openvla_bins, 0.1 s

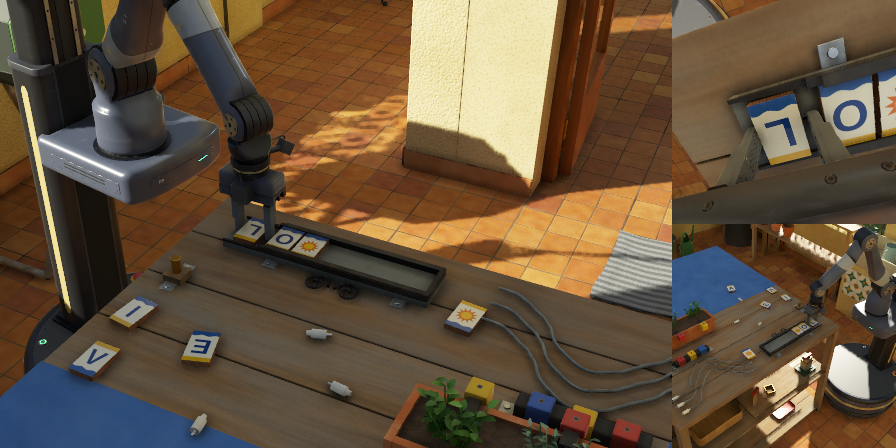R -148 7 1673, 0 83 55, 90 24 -37, 51. Base. Camera 962, 0 -83 -56

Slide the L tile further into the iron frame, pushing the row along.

137 130 125 128 128 128 119 128 128 128
